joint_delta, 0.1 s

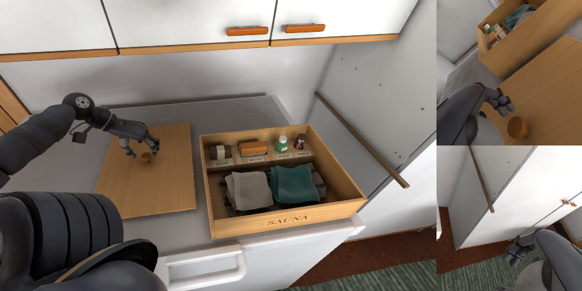R joints 89 79 -67 133 75 -84 53, 435 -295 235, 0 0 -100, 100 0 0, 32, tips 15 23 124, 24 70 125, 6 71 125, -10 40 66, -21 39 60. L joints 126 120 -123 101 110 -72 -64, 327 520 57, 6 -6 -100, -71 70 -8, 53, tips 15 -13 125, 24 -81 125, 6 -81 125, -10 -41 66, -21 -39 59. Torso joints 714. Base. Head 37 45. Camera 115 51 544, 57 42 -71, 60 -80 0

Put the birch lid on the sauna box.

R500501500500500501500501t500501500i500500500m500500500r500500500l500500500 L501502467490500527477501t500501500i500500500m500500500r500500500l500500500 B500500500
